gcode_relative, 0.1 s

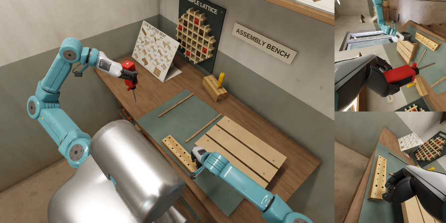R 399 -1 123, 0 0 -100, 55 84 0, 17, tips 15 31 124, 24 62 126, 6 63 125. L 379 378 452, 79 6 -61, -7 100 0, 36, tips 15 -21 124, 24 -72 126, 6 -71 125. Base. Camera 21 -173 959, 47 44 -77, 68 -73 0

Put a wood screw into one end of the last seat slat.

T1 G91 G1 X-1.1 Y1.2 Z-10.3 A0.4 B-0.2 C0.0 S16.8
T2 G91 G1 X0.0 Y0.0 Z0.0 A0.0 B0.0 C0.0 S20.4
